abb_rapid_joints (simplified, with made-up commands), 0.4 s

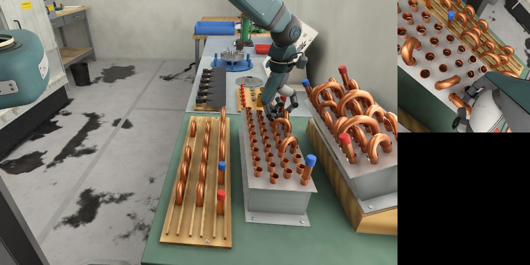R joints 7 75 51 53 -152, 728 -112 108, 52 -35 -78, -64 45 -62, 2, tips 18 34 105, 19 57 107, 7 45 63. Torso joints 847. Base. Camera 194 -584 468, 39 75 -53, 89 -46 -1
MoveAbsJ [7.0,74.6,50.7,52.9,-152.2], v10, fine, tool0;
g_MoveTo 1.6;
Set_thumb [17.9,34.2,105.2];
Set_index [19.1,56.9,107.1];
Set_middle [6.7,44.6,63.0];
Set_torso [846.7];
Set_base [0.0,0.0,0.0];

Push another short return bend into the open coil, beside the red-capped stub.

MoveAbsJ [7.0,77.2,48.3,53.1,-152.2], v30, fine, tool0;
g_MoveTo 0.4;
Set_thumb [19.9,52.0,95.7];
Set_index [21.9,39.5,95.8];
Set_middle [6.7,44.2,63.2];
Set_torso [845.7];
